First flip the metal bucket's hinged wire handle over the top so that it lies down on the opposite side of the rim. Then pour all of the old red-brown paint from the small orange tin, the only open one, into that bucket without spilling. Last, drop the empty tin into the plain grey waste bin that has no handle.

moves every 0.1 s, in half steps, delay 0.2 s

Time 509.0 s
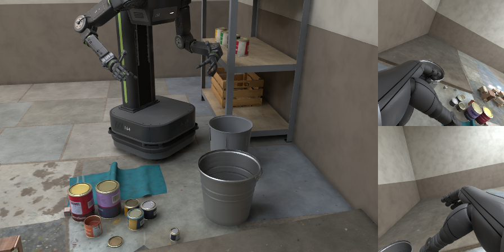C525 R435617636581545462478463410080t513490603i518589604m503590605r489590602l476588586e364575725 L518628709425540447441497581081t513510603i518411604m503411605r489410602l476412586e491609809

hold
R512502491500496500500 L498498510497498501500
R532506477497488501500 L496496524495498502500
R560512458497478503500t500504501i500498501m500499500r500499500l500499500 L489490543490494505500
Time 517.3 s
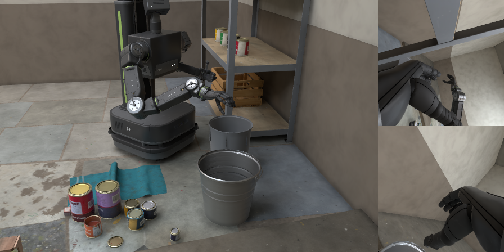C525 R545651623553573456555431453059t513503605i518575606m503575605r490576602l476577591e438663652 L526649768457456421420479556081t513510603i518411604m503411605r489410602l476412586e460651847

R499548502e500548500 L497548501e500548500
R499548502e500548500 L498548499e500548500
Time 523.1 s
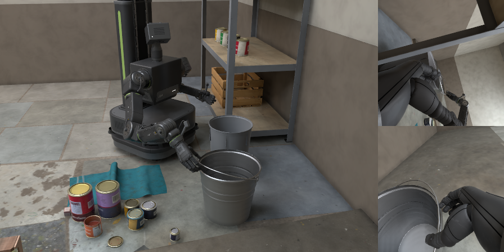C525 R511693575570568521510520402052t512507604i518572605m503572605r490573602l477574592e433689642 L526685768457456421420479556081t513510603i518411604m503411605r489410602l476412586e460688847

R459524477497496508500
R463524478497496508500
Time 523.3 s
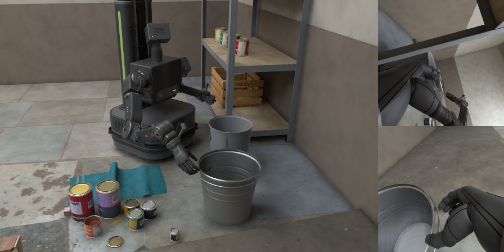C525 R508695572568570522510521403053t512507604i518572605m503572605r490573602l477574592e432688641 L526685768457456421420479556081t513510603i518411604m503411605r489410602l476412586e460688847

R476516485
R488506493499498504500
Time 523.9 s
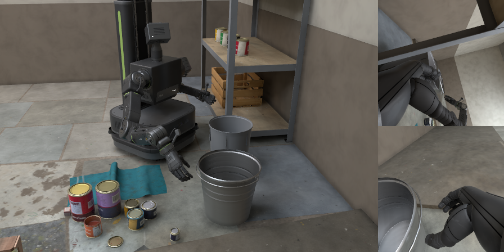C525 R501700568564573523512521403053t512506604i518572605m503572605r490573602l477575592e429687640 L526685768457456421420479556081t513510603i518411604m503411605r489410602l476412586e460688847

hold
R500496500
hold
R500496500
hold
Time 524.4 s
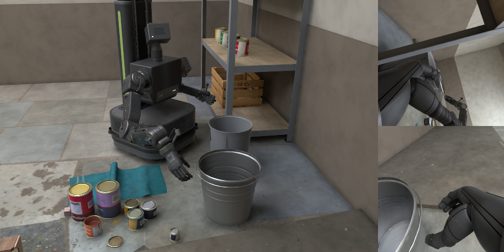C525 R501700568564573523512521403053t512506604i518572605m503572605r490573602l477575592e429687640 L526685768457456421420479556081t513510603i518411604m503411605r489410602l476412586e460688847

hold
R480504491499500502500t500498500i500502500m500502500r500502500l500501500
R456510480496500505500l500502499
R431518469495500509500t500497500i500503500m500504500r500503500l500503499
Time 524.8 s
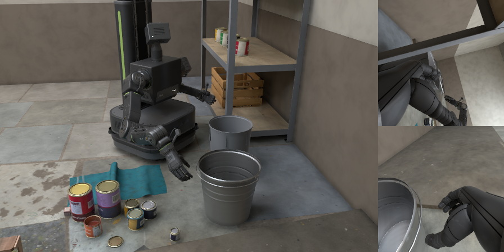C525 R501699568564573523512521403053t512506604i518572605m503572605r490573602l477575592e429687640 L526685768457456421420479556081t513510603i518411604m503411605r489410602l476412586e460688847

R416524463493500512500m500502500l500502499
R404530461495500513500t501496500i500504500m500504500r500504500l499503499
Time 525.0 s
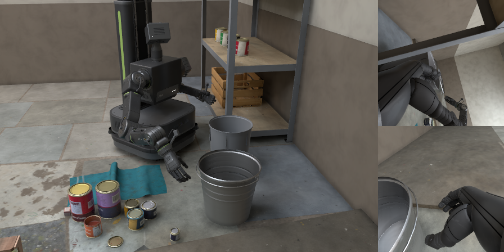C525 R497701567563574523511520403055t512505604i518573605m503573605r490574602l477575592e427686640 L526685768457456421420479556081t513510603i518411604m503411605r489410602l476412586e460688847

R400530460495500515500t501498500i500502500m500501500r500502500l500501500
R395532460495500515500t500495500i500504500m500504500r500504500l500504499
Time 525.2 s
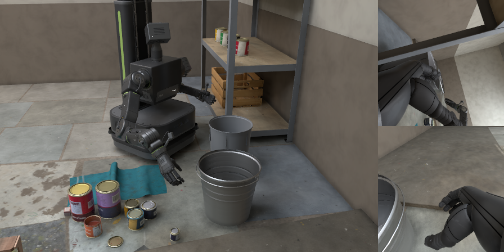C525 R490703563560577521511519402058t512504604i518575605m503575605r490575602l477577591e424686639 L526685768457456421420479556081t513510603i518411604m503411605r489410602l476412586e460688847

R393532461493502514500t500498500i500501500m500502500r500502500l500501500
R389536466493502514500t500495500i500505500m500505500r500505500l500504498
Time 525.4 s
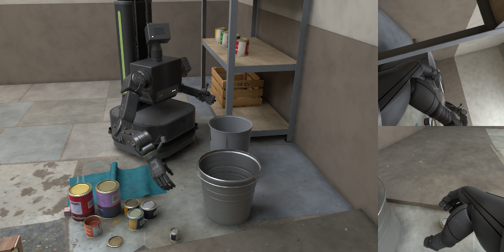C525 R481706560557580520510518402062t513502604i518577605m503577605r490577602l477579590e420685639 L526685768457456421420479556081t513510603i518411604m503411605r489410602l476412586e460688847

R388538470492502516500t500498500i500502500m500502500r500502500l500501499
R384538473494502517500t500495500i500505500m500505500r500505500l500504498
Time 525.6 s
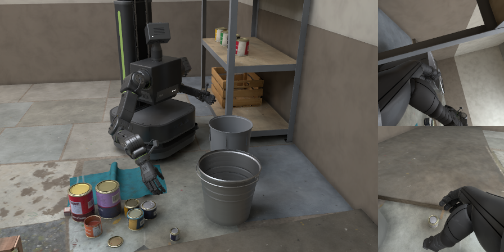C525 R471709556554582519509516402066t512500604i518579605m503579605r490579602l477580590e416683639 L526685768457456421420479556081t513510603i518411604m503411605r489410602l476412586e460688847

R384538475493502519500t500498500i500502500m500502500r500502500l499503499
R382538481493502519500t500496500i500504500m500505500r500505500l499506497
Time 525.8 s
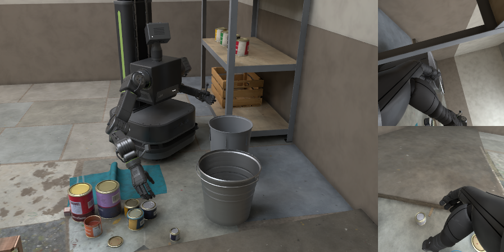C525 R461713553550585517508514401070t513498604i518581605m503581605r489582602l477580590e412683639 L526685768457456421420479556081t513510603i518411604m503411605r489410602l476412586e460688847

R380540484491504518500t500498500i500502500m500502500r500502500l499504498
R379540488491504518500t500496499i500504499m500505499r500505500l500505498
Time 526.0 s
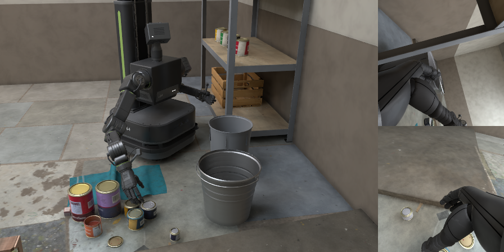C525 R450717550545588515507513401075t512495604i518583605m503583606r489584602l477581589e409681639 L526685768457456421420479556081t513510603i518411604m503411605r489410602l476412586e460688847

R382540491491504518500t500498500i500502500m500502500r500502500l500503498
R382540496491504520500t500497499i500503499m500504500r500503500l500503498
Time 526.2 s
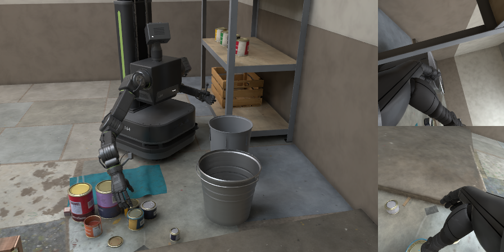C525 R438721549540591512505511401079t512493604i518585605m503585606r489586602l477583588e405681640 L526685768457456421420479556081t513510603i518411604m503411605r489410602l476412586e460688847

R383540500491504520500t500499500i500501500m500501500r500500499l500501500
R386538503491504518500t500499500i500501500m500502500r500502500
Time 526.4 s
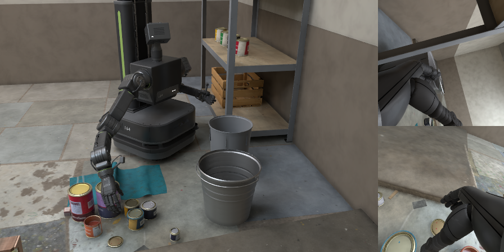C525 R425725548535593508503508400080t512491604i518588605m503587605r489588602l477586587e400680641 L526685768457456421420479556081t513510603i518411604m503411605r489410602l476412586e460688847

R392536506493504519500
R407532505494504517500l500501499
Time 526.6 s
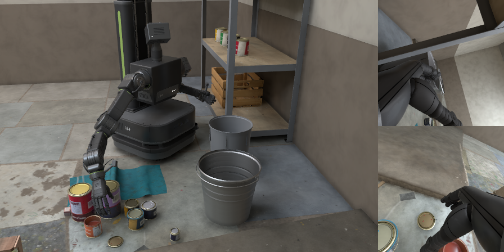C525 R416728548530595506502506400080t512490603i518587605m503589605r489589602l477587586e399680642 L526685768457456421420479556081t513510603i518411604m503411605r489410602l476412586e460688847

R426526505495504513500l500501499
R456514503
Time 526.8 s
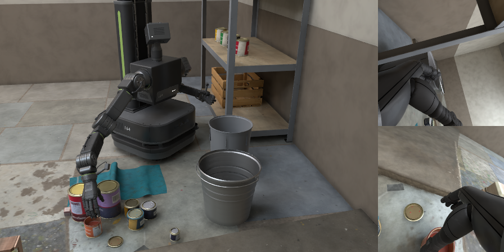C525 R404733548524597503500503400080t512490603i518588605m503589605r489590602l477587586e395680643 L526685768457456421420479556081t513510603i518411604m503411605r489410602l476412586e460688847

R480506501498502506500l500499501
R496500501
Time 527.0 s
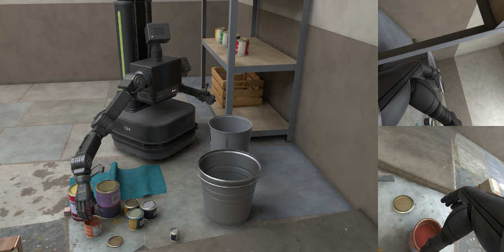C525 R399735548521598502500502400080t512490603i518588605m503590605r489590602l477587586e395680643 L526685768457456421420479556081t513510603i518411604m503411605r489410602l476412586e460688847

Rl500499501
R502498501500500500500l500501500
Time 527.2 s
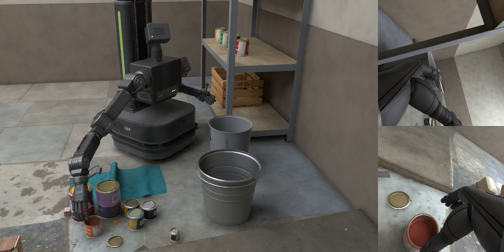C525 R396736548520598501499501400080t512490603i518588605m503590605r489590602l477588586e394680644 L526685768457456421420479556081t513510603i518411604m503411605r489410602l476412586e460688847

hold
hold
